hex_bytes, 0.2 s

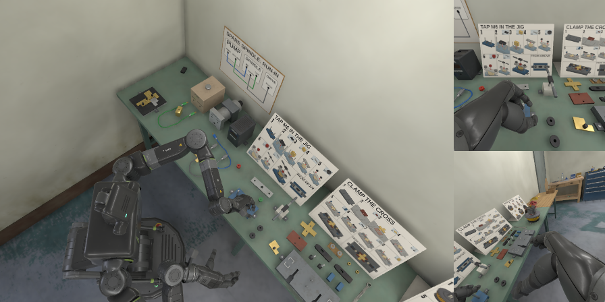R 109 1114 137, 55 64 55, 73 -4 -68, 96, tips 15 -12 123, 21 106 124, 4 106 125, -13 107 122, -28 104 102. L 247 1282 382, 50 81 -30, -52 0 -86, 11, tips 15 -28 125, 15 -65 126, 7 -44 74, -10 -40 66, -22 -39 60. Base. Camera 2282, 9 87 48, 99 -10 0

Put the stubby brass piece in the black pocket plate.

8008008008008008000008008008008008008008008008008008008008008008009998DC9F87667E38DCE2E800800800800800800800800800800800800800800800800800800
